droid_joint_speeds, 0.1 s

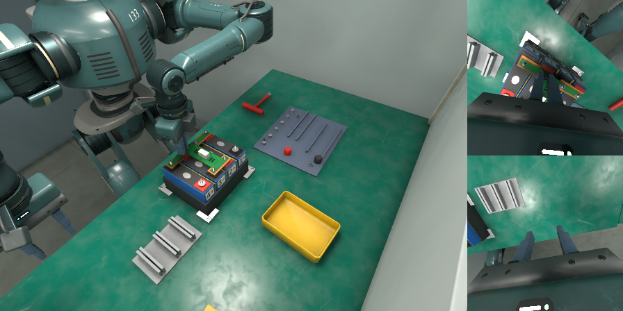R joints 101 75 -89 110 -84 99 -150, 400 -372 991, 0 0 -100, 8 -100 0, 46. L joints 94 9 -93 104 -86 87 119, 354 -42 929, -2 -1 -100, -42 91 0, 9. Torso joints 356. Base. Camera 791 -312 1425, -47 49 -73, 76 65 -4

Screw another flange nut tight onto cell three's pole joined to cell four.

[0.00, 0.00, 0.00, 0.00, 0.00, 0.00, 0.00, 0.58, -0.04, 0.00, 0.04, 0.01, -0.05, 0.05, -2.15, 1.00, 0.000, 0.000, 0.000, 0.00]
